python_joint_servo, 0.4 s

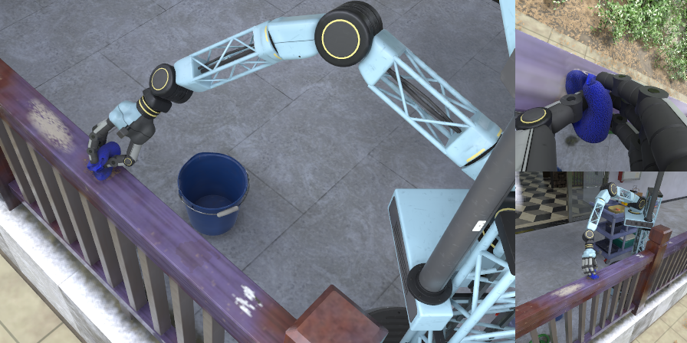R joints -48 66 26 68 34 24 -39, 396 922 987, -23 67 -70, 52 70 49, 18, tips 0 -25 174, 30 2 177, 0 17 179, -30 7 178. Torso joints 627. Camera -586 625 2263, 59 -7 -81, -3 -100 6
arm.servo_j([-0.831, 1.151, 0.451, 1.195, 0.593, 0.415, -0.673])
arm.gripper.move(0.018)
arm.move_thumb(0.000, -0.025, 0.174)
arm.move_index(0.030, 0.002, 0.177)
arm.move_middle(0.000, 0.017, 0.179)
arm.move_ring(-0.030, 0.007, 0.178)
torso.move(0.627)

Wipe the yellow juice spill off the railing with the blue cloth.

arm.servo_j([-0.903, 1.245, 0.371, 0.948, 0.555, 0.543, -0.583])
arm.gripper.move(0.003)
arm.move_thumb(0.000, -0.011, 0.170)
arm.move_index(0.030, -0.004, 0.174)
arm.move_middle(0.000, 0.005, 0.175)
arm.move_ring(-0.030, -0.002, 0.174)
